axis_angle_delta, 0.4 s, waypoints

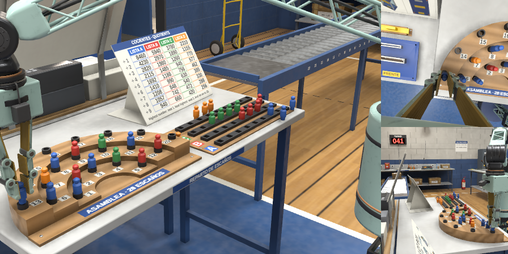R 594 896 947, 0 0 -100, 0 -100 0, 20. Base. Camera -308 1374 1487, 59 -71 -39, -76 -64 0

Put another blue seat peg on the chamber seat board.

position: 0.0 -0.1 -0.7; rotation: -0.05 0.09 -0.99 0.3; gripper: 1.1
base: 0.0 -0.1 0.0
